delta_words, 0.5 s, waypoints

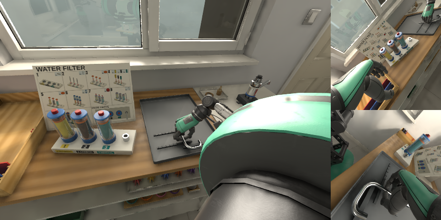R 109 530 418, 0 100 0, -96 0 -27, 1, tips 18 34 106, 19 56 108, 6 43 66, -10 40 59, -21 39 53. L -438 279 129, 1 100 0, -16 0 -99, 50, tips 15 -14 124, 21 -79 125, 4 -79 125, -12 -80 122, -27 -82 109. Base. Head -45 37. Camera 540, 3 64 77, 100 -5 0

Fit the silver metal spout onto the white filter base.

R left 9 up 33 near 1 tipnear 5 cw 4 tipleft 4 close 1t502517491i504484490m500501496r500501499l500501499 L right 0 open 1t500500500i500500500m500499500l500499500 B500500500
